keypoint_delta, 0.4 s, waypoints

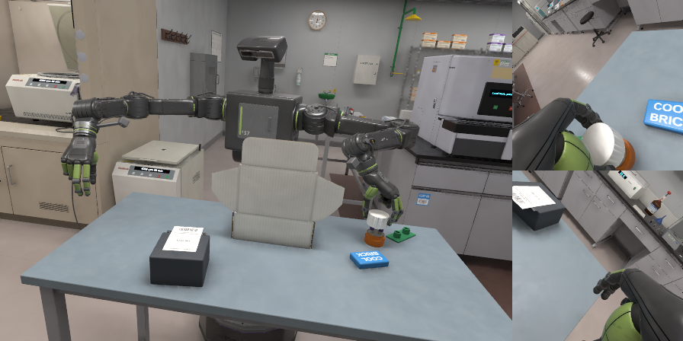R -451 360 848, 0 100 0, 17 0 -99, 68, tips 15 5 124, 24 89 125, 6 88 125, -10 40 66, -22 39 60. L 393 404 856, -1 100 -1, -87 0 49, 51, tips 15 -12 125, 24 -78 126, 6 -78 125, -10 -42 56, -22 -42 50. Base. Camera 1342, 2 31 95, 100 -7 0

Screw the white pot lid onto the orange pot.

R500500500499500504500500495t500500500i500500500m500501500r500500500l500500500 L501501502513500494487500510t500487499i500507500m500506499r500500500l500500500 B500500500
